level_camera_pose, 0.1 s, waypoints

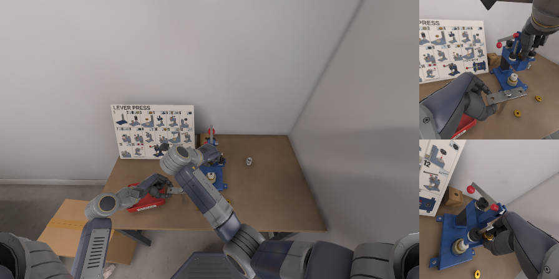R 0 561 365, 21 98 5, 56 -16 81, 0, tips 15 38 124, 16 58 126, 7 45 63, -10 43 56, -22 41 51. L -159 613 268, 63 78 1, -1 2 -100, 12, tips 15 -28 124, 15 -63 126, 7 -45 63, -10 -43 56, -22 -42 51. Base. Head 0 49. Camera 751, 0 75 66, 100 0 0
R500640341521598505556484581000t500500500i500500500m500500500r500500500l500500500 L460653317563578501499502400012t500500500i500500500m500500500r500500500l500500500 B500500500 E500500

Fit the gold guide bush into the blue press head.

R500640341522597506556483581006t500494500i500502499l501500501 L460653317563578500499501400000t502483495i503518494m500501501l501501500 E502499
